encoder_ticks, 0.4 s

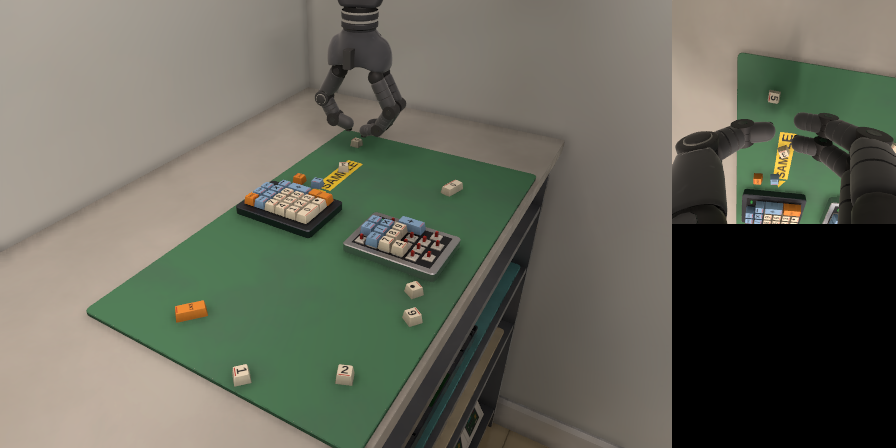R joints 101 22 -120 63 -71 22 -81, 975 -229 52, -2 1 -100, -83 -56 1, 20, tips 0 -22 159, 15 21 160, -15 20 160. Torso joints 695. Base. Camera 194 257 458, 73 -41 -55, -49 -87 -1
3201,2296,681,2770,1237,2294,1121,20,0,-22,159,15,21,160,-15,20,160,695,0,0,2048

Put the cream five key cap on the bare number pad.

3180,2273,682,2696,1233,2295,1163,20,0,-22,159,15,21,160,-15,20,160,695,0,0,2048
